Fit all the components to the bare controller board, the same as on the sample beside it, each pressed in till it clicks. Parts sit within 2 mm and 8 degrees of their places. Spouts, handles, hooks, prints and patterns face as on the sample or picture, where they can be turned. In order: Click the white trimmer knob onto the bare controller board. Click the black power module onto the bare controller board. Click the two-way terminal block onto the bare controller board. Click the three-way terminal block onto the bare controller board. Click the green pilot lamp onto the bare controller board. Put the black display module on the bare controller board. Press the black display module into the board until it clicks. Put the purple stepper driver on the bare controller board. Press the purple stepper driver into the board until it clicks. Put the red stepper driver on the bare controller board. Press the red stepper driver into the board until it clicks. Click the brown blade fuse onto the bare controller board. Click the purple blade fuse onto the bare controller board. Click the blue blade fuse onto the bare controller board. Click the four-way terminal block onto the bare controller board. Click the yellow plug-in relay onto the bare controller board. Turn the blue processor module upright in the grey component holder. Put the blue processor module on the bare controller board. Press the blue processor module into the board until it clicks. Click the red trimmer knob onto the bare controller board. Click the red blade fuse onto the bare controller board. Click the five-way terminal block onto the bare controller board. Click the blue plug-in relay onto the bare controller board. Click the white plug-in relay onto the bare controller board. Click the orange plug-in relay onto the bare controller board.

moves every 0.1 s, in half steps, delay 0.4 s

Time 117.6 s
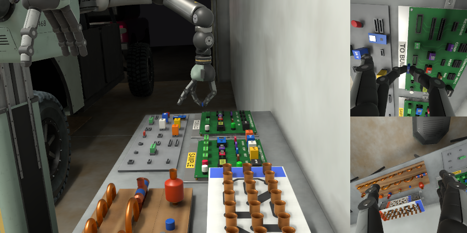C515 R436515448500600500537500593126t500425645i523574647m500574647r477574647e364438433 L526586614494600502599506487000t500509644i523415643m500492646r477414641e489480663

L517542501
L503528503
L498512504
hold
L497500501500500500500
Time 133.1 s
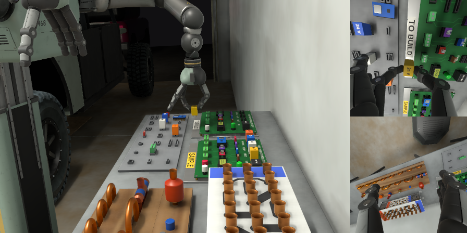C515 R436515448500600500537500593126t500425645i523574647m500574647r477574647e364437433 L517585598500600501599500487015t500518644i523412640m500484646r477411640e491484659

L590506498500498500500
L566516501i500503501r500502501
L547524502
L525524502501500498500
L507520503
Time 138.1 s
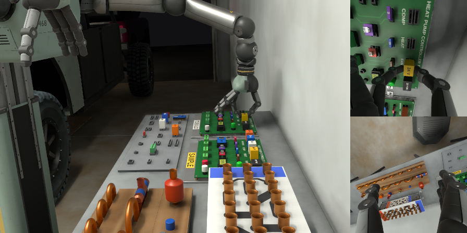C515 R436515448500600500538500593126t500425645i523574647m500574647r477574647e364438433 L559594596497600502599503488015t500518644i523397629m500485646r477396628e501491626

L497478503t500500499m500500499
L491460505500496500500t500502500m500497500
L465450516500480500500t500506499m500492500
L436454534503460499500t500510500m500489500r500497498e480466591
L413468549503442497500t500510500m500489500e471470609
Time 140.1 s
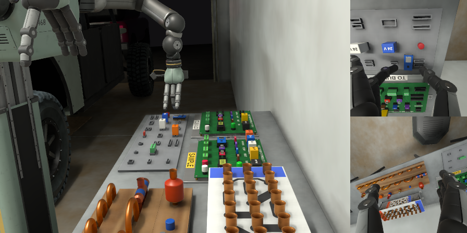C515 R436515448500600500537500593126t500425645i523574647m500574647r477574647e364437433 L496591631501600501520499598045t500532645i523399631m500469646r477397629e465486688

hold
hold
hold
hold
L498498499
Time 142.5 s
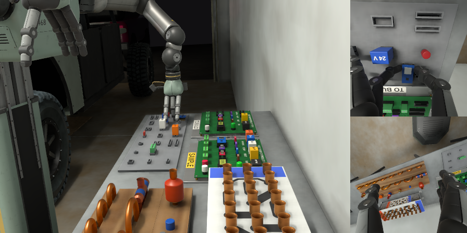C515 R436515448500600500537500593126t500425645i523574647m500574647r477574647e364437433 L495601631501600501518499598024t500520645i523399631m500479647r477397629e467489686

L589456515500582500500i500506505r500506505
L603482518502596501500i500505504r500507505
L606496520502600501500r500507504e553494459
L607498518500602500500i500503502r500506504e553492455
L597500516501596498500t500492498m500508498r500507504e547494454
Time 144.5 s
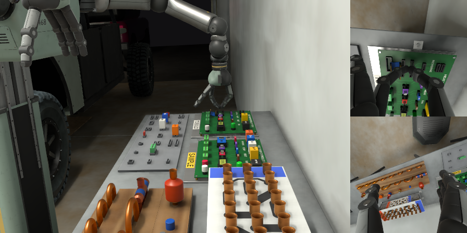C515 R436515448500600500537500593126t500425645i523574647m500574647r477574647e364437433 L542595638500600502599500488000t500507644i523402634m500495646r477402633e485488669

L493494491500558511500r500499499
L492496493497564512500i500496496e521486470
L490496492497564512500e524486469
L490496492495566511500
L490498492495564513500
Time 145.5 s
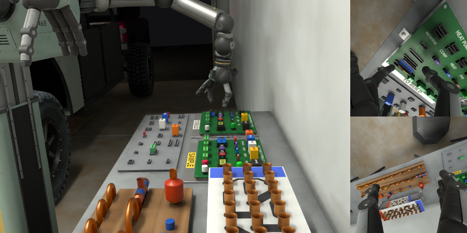C515 R436515448500600500537500593126t500425645i523574647m500574647r477574647e364438433 L539591635485599506550512414059t500539645i523398629m500462647r477397629e491483660

L494500498493536508500
L494500498495528507500
L494498498496522505500
L494502498497514503500
L496504498497508501500
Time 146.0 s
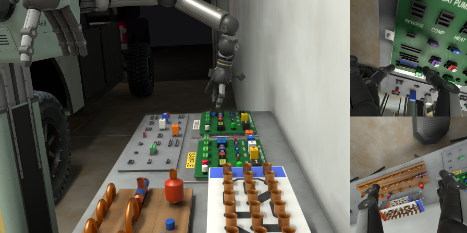C515 R436515448500600500537500593126t500425645i523574647m500574647r477574647e364438433 L537591633477597508504509400060t500540645i523398629m500462647r477397629e494483653

hold
hold
hold
L495506502499500502500
L492514503497500503500
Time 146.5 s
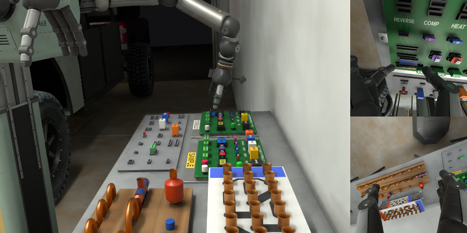C515 R436515448500600500537500593126t500425645i523574647m500574647r477574647e364438433 L537592633475596508489506401060t500540645i523398629m500462647r477397629e496483650

L492518503497498503500
L492518503495498502500
L490520503
L492518503497500501500
L495512502
L495508502
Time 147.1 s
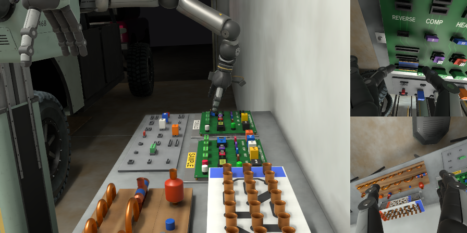C515 R436515448500600500537500593126t500425645i523574647m500574647r477574647e364438433 L536595633473596506489503401060t500540645i523398629m500462647r477397629e496485649

hold
hold
hold
hold
Lt500498500m500502500
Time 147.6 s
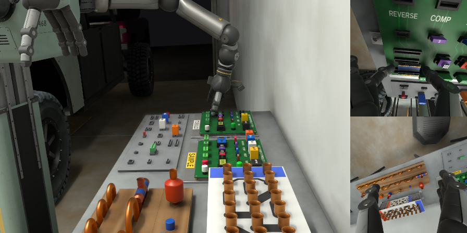C515 R436515448500600500537500593126t500425645i523574647m500574647r477574647e364438433 L534599634472596505489502401060t500540645i523398629m500462647r477397629e496487649

Lt500495500m500505500
hold
Lt500495500m500505500
Lt500495500m500505500
Lt500494500m500505500
Lt500494500m500505500
Lt500494500m500505500
Lt500498499m500502499
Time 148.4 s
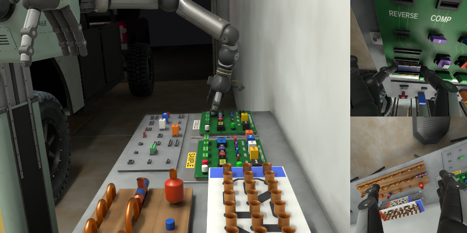C515 R436515448500600500537500593126t500425645i523574647m500574647r477574647e364438433 L534599634472596505489502401050t500535645i523398629m500467647r477397629e496488650

Lt500495498i500502502m500507498r500502502
Lt500493498i500504503m500511498r500505504
Lt500492498i500506505m500511498r500506505
Lt500493499i500506505m500510498r500506505
L496500498497500501500t500494499i500506505m500510497r500506505
Li500507505m500511497r500506505
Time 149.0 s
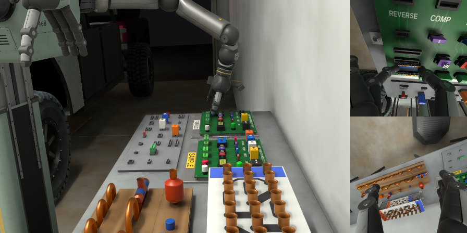C515 R436515448500600500537500593126t500425645i523574647m500574647r477574647e364438433 L534599634472596505489502401038t500529645i523398630m500473646r477398630e496487650

Li500507504r500507505
Li500507504r500504503
Li500507504
L498498499i500506504r500501501
L498494499i500506503
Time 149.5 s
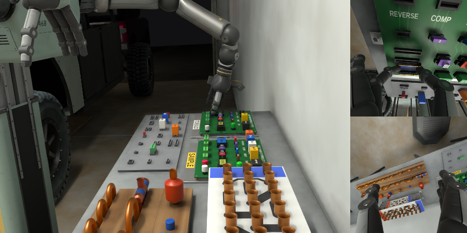C515 R436515448500600500537500593126t500425645i523574647m500574647r477574647e364438433 L534599634472596504489501401032t500525644i523408637m500475646r477407637e496488650

L498490499i500506503
L498486499i500506503
L498482499
L500480500
L500480500
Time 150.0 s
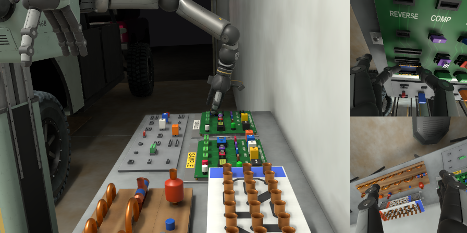C515 R436515448500600500537500593126t500425645i523574647m500574647r477574647e364438433 L534599634472596504489501401032t500525644i523418643m500475646r477411640e496487649

L500482500
hold
hold
hold
L497498501
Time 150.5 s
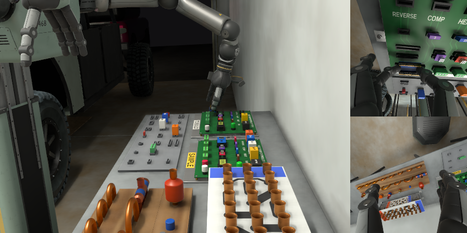C515 R436515448500600500537500593126t500425645i523574647m500574647r477574647e364438433 L535594634472596504489501401032t500526645i523423645m500476646r477411640e495485651

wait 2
L497498501
hold
L497498501
hold
L496496498
L494482493501498498500
L489472480503494497500
L476474449504488495500
L461484417505480493500
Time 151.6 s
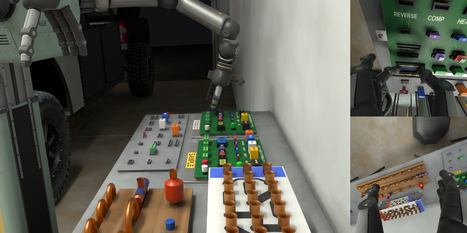C515 R436515448500600500537500593126t500425645i523574647m500574647r477574647e364438433 L535594634472596504489501401032t500526645i523423645m500476646r477411640e495484651

L453492399506476492500
L450498391506474492500e508500486
L449498388506472490500
L449498388505472489500
L447498386504472491500
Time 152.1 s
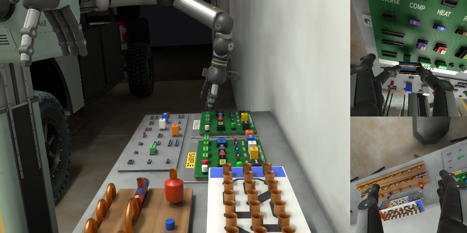C515 R436515448500600500537500593126t500425645i523574647m500574647r477574647e364438433 L529589621476597504501504400032t500526645i523423645m500476646r477411640e494482655

L450498391504472491500
L449498388502472490500
L447500387502472490500e524512426
L450500391502472490500e521510418
L449498388501470492500e518514408
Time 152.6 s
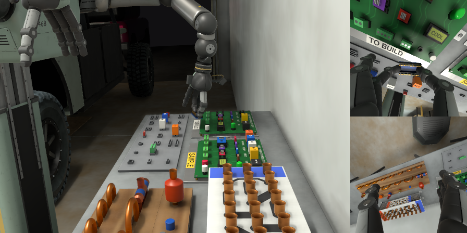C515 R436515448500600500537500593126t500425645i523574647m500574647r477574647e364438433 L515589590485599503526507404032t500526645i523423645m500476646r477411640e496483648

L449498388499470491500e513516406
L451502393500472489500
L454506401499476491500
L462514419499478493500
L471526443498484495500
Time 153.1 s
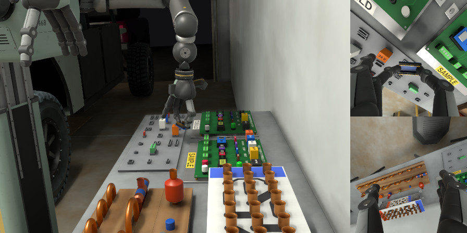C515 R436515448500600500537500593126t500425645i523574647m500574647r477574647e364437433 L500589560494600502551505414032t500526645i523423645m500476646r477411640e501486628

L481536462500490496500
L490534483
L496524494498498499500
L499510502
hold
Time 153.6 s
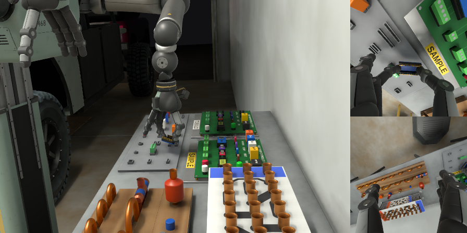C515 R436515447500600500537500593126t500425645i523574647m500574647r477574647e364437433 L490594538501600501567500426032t500526645i523423645m500476646r477411640e501492605

hold
hold
hold
hold
L500500504
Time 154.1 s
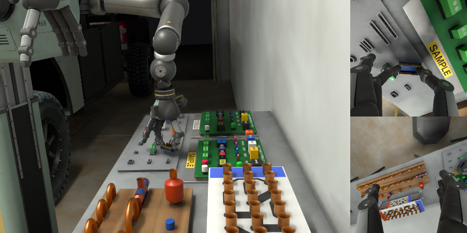C515 R436515447500600500537500593126t500425645i523574647m500574647r477574647e364437433 L489598536502600500568499427032t500526645i523423645m500476646r477411640e500496601

hold
hold
L499498502
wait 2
L497504501
L496510500
L496514500
L497512501
L499508502
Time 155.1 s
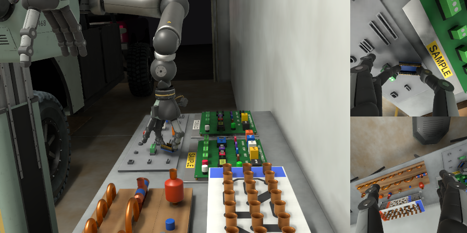C515 R436515447500600500537500593126t500425645i523574647m500574647r477574647e364437433 L490598536501600500568499427032t500526645i523423645m500476646r477411640e500496602

L498504504
hold
hold
Li500499500m500510497
Lt500498499i500493497m500504499r500497498
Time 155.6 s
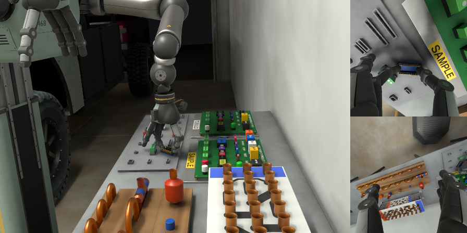C515 R436515447500600500537500593126t500425645i523574647m500574647r477574647e364437433 L489602536502600500568499427032t500526645i523423645m500476646r477411640e499498601

L499500502t500507500i500485491m500494500r500494496
Lt500513500i500481488m500486501r500488491
L499500502t500514500i500485490m500484501
Lt500510500i500488491
Lt500505500m500496500
Lt500502500r500496496
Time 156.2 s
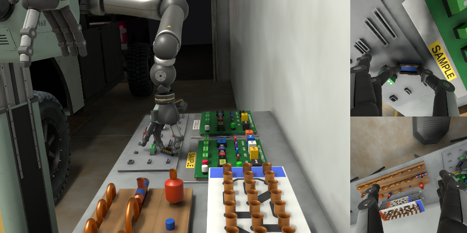C515 R436515447500600500537500593126t500425645i523574647m500574647r477574647e364437433 L489602536502600500568499427036t500528644i523413640m500474646r477407638e499498601

hold
Lr500496496
Lr500496496
hold
hold
hold
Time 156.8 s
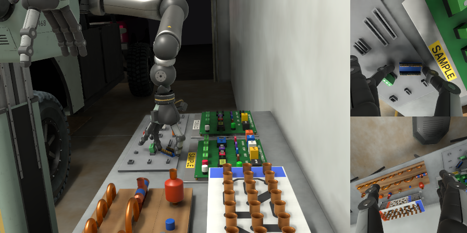C515 R436515447500600500537500593126t500425645i523574647m500574647r477574647e364437433 L489602536502600500568499427060t500540645i523398629m500462647r477401632e499498601

L499476502500496500500
L498456504497488497500
L498458504489466489500
L496470505479444483500
L495484507470430483500e502512553
L498492506467426486500
L496496505464426487500
L496498505459426490500
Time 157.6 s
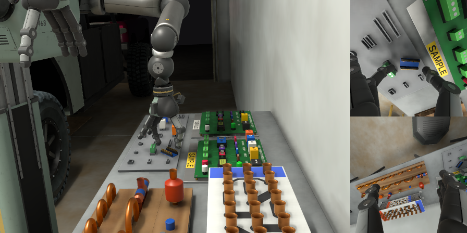C515 R436515447500600500537500593126t500425645i523574647m500574647r477574647e364437433 L489595536505600497576494436061t500540645i523398629m500462647r477401632e500496604

L496500505455428494500
L496502505451432497500
L496502505451436499500e479544563
L498502504454446501500
L497502501460458503500
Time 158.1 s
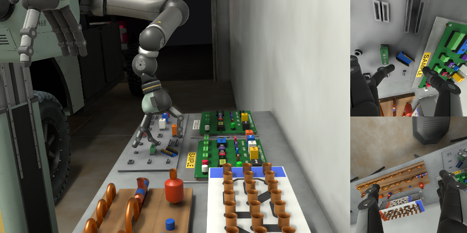C515 R436515447500600500537500593126t500425645i523574647m500574647r477574647e364438433 L489593536527593475596473504061t500540645i523398629m500462647r477401632e500502618

L497504503467468502500e487510542
L499506502478480502500
L500506500487490501500
L498504499494496500500
hold
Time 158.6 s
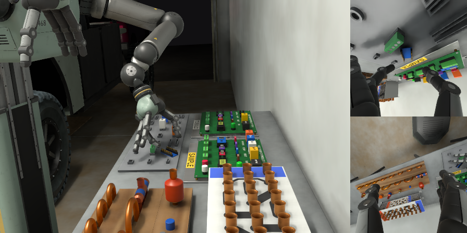C515 R436515448500600500537500593126t500425645i523574647m500574647r477574647e364438433 L488594536544579458578489562061t500540645i523398629m500462647r477401632e495513634

L497498501498500499500
hold
L499498502
Lt500498500m500502500r500496497
L500506500t500495500m500505500
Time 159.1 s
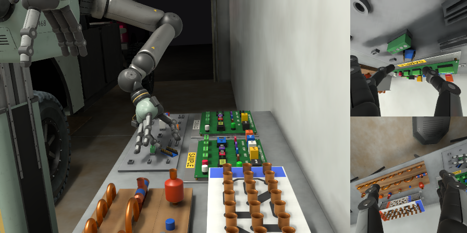C515 R436515447500600500537500593126t500425645i523574647m500574647r477574647e364438433 L488595536548575455571497571061t500540645i523398629m500462647r477401632e494513636

L499514502t500491500m500508500
L497518501t500489500m500511500
L497520501t500499500m500503500
L497520501t500495499i500502502m500508498r500502502
L499518502t500498500i500500499m500502500r500500499
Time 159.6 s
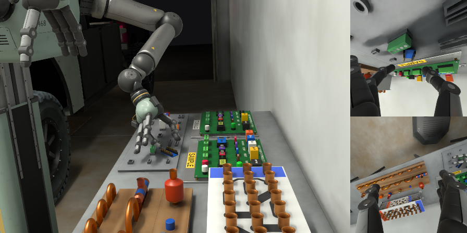C515 R436515448500600500537500593126t500425645i523574647m500574647r477574647e364438433 L488596536549574454570498571058t500539645i523398629m500463647r477399631e494513636

L499514502t500496500m500504500
L499510502t500500501m500499501r500499499
Lt500497500i500498498m500505499r500499499
Lt500499500m500501500r500497497
Lm500501500
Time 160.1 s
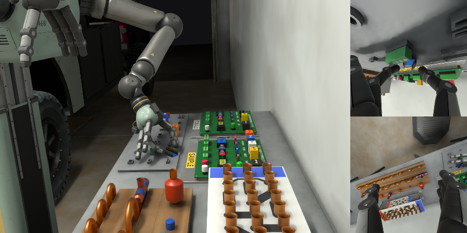C515 R436515447500600500537500593126t500425645i523574647m500574647r477574647e364438433 L488601536549574454570498571039t500531644i523398630m500474646r477398630e494514634

Lt500495499i500498498m500505499r500498498
Lt500494499i500501501m500508498r500501501
Lt500492498i500505504m500511497r500504503
Lt500492498i500507505m500510497r500506504
Lt500493498i500508506m500509498r500506505
Lt500493499i500506505r500507504
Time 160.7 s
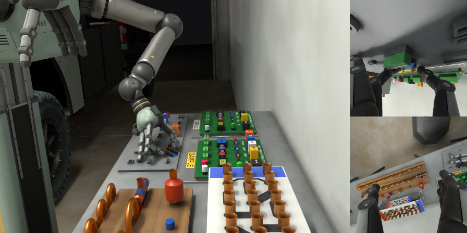C515 R436515447500600500537500593126t500425645i523574647m500574647r477574647e364438433 L488602536548574454571498571033t500528645i523401632m500476646r477401633e494514633

Li500506505r500507504
Li500507505m500509497r500507504
L499500502t500493498i500508505m500510497r500507504
Lr500507504
L499498502
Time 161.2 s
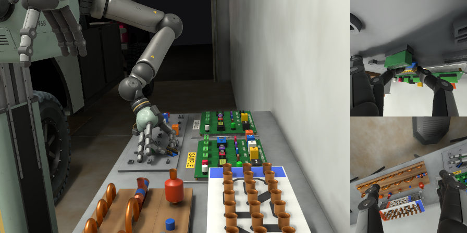C515 R436515447500600500537500593126t500425645i523574647m500574647r477574647e364438433 L488602536548574454571498571022t500523644i523403634m500483645r477409638e494514634

L501480503
L501460503497496501500e499490517
L499452502478476512500i500507504m500509497r500501500
L499456502458452524500t500496499i500507504m500505499
L499472502445438534500t500497499m500504499r500497498
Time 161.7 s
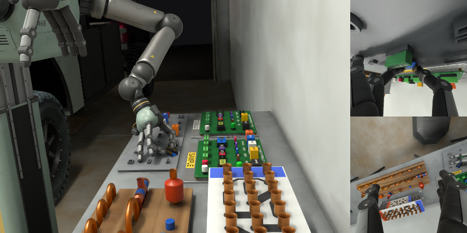C515 R436515447500600500537500593126t500425645i523574647m500574647r477574647e364438433 L488602536548575454571498571021t500522644i523405636m500483645r477419644e494514634

L499482502438432540500t500496499m500506498r500496498e481528520
L501490503436432541500t500495499i500502501m500508497r500497499e482530512
L502492501434436540500t500494499i500503502m500509497r500501500e475542509
L501496503433436542500t500493498i500504502m500510496r500503501e467550512
L503498503432438544500t500492498m500511496r500503501
